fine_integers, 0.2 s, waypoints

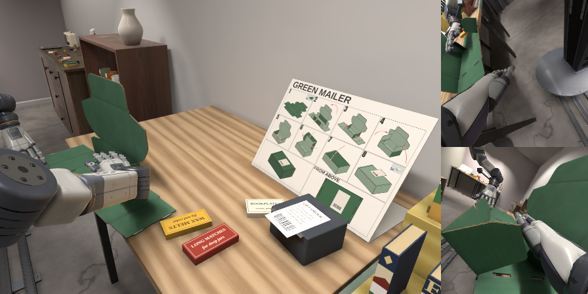R 410 -127 810, -9 54 -83, 18 83 52, 28, tips 55 104 75, 27 143 97, 4 150 106, -18 145 97, -40 124 84. L 244 233 775, -2 14 -99, -14 98 14, 28, tips 55 -104 74, 26 -141 100, 5 -153 102, -18 -145 97, -40 -123 85. Base. Camera 209 -900 1293, 56 70 -44, 78 -63 0
40989,-12652,81044,-2184,-28735,-8391,2795,5534,10382,7453,2718,14343,9714,414,15010,10625,-1773,14475,9730,-3974,12366,8449,24407,23329,77483,2244,-31134,-2139,2840,5542,-10363,7430,2610,-14096,10023,472,-15311,10179,-1775,-14474,9746,-3955,-12305,8503,0,0,0

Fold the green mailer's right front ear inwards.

41149,-11842,80550,-3135,-28604,-8488,2797,5543,10447,7476,2752,14304,9751,414,15327,10206,-1799,14529,9673,-4074,12266,8449,27166,24966,77483,1294,-31229,-2147,2832,5606,-10321,7442,2634,-14339,9673,520,-15300,10250,-1812,-14440,9750,-4042,-12344,8457,0,-3,-1
